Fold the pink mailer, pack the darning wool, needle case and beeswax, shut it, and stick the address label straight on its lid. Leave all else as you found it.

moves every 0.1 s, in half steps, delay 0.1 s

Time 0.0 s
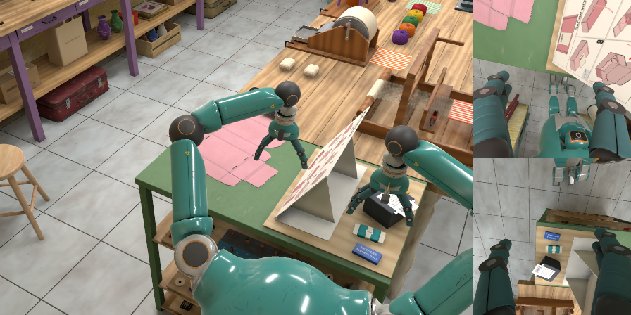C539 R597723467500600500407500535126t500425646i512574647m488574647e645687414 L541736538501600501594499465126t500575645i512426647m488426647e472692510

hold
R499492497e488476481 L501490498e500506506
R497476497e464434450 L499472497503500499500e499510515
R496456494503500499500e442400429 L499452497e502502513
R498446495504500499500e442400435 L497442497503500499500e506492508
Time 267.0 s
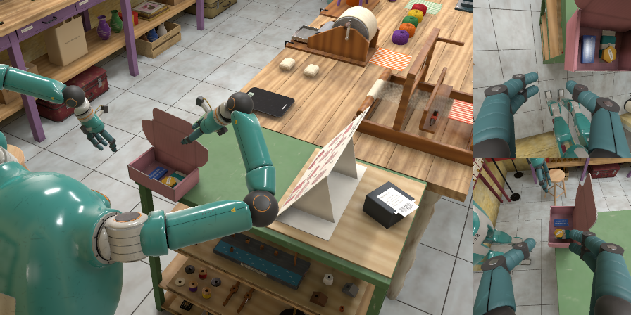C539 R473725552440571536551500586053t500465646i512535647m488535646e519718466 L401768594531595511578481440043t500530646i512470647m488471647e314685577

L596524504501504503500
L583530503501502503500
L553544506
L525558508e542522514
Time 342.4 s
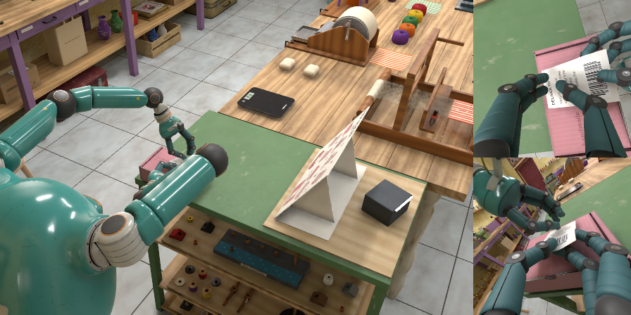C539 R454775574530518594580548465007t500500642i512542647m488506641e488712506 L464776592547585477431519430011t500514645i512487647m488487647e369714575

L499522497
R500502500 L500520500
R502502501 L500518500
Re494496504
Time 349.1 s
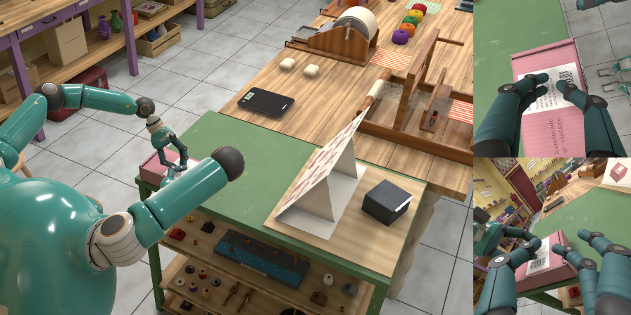C539 R469767555540519590576548456035t500475646i512547647m488506645e499704493 L456778578547585477431519430011t500515646i512487647m488486647e357706578

L501506485
L529502485
L538500481
L524502487
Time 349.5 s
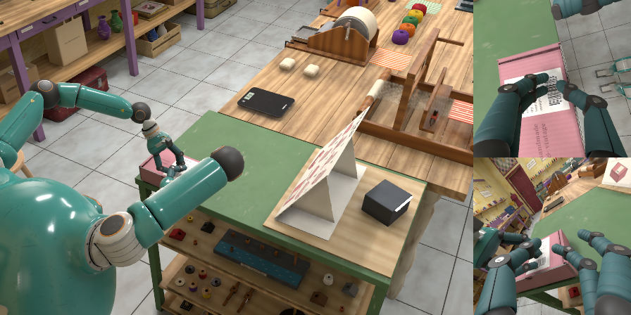C539 R469767555540519590576548456035t500475646i512547647m488506645e498704493 L459778573547585477431519430011t500515646i512487647m488486646e360706577

L513502506
L521496537e523514493
L529496550
L521508532
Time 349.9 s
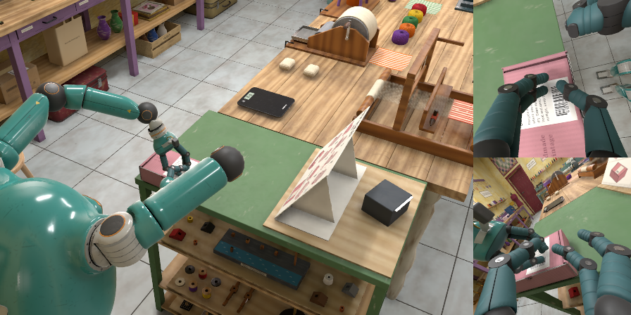C539 R468767555540519590576548456035t500475646i512547647m488506645e498704493 L463777578547585477431519430011t500515646i512487647m488486646e365708576

L511516518
L515496529
L522488539
L522504535
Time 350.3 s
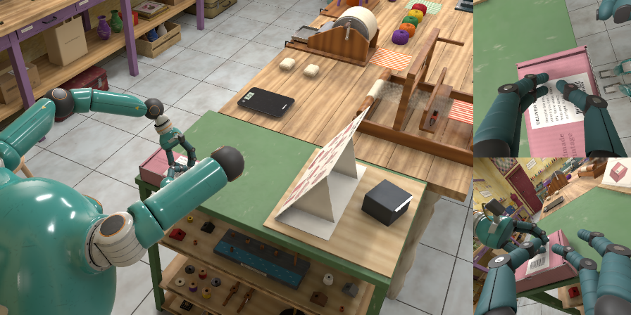C539 R468767555540519590576548456035t500475646i512547647m488506645e498704493 L466777584547585477431519430011t500515646i512487647m488487646e370713574

L512514527
L495498520
L474486521
L449492531
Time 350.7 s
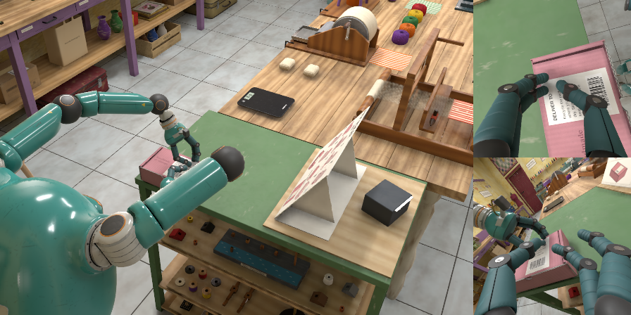C539 R469767555540519590576548456035t500475646i512547647m488506645e498704493 L466777590547585477431519430011t500515646i512487647m488487646e371715574

L441506535
L463512521
L483508494
L481494464e465470509
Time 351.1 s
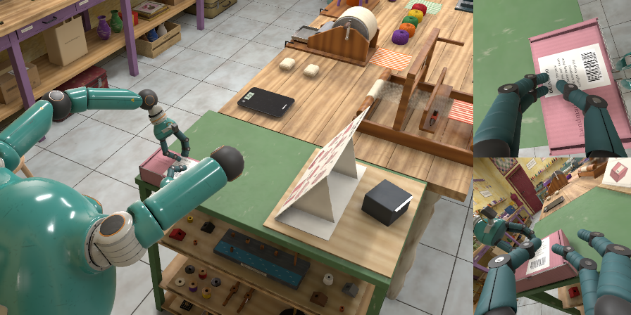C539 R468767555540519590576548456035t500475646i512547647m488506645e498704493 L458779595547585477431519430011t500515646i512487647m488487646e363715577

L473490450e456460510
L476508464e470482507
L486514478
L484498473
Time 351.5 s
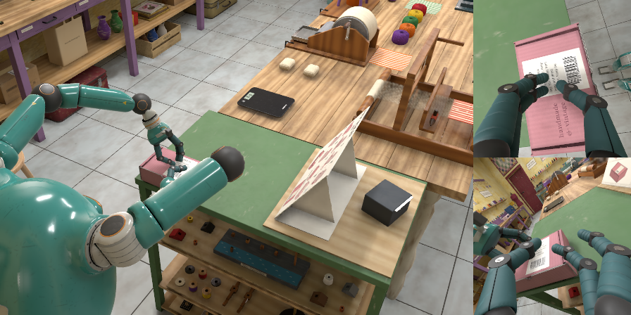C539 R468767555540519590576548456035t500475646i512547647m488506645e498704493 L453779587547585477431519430011t500515646i512487647m488487646e357709579

L480486466
L479500463
L483512471
L492498487
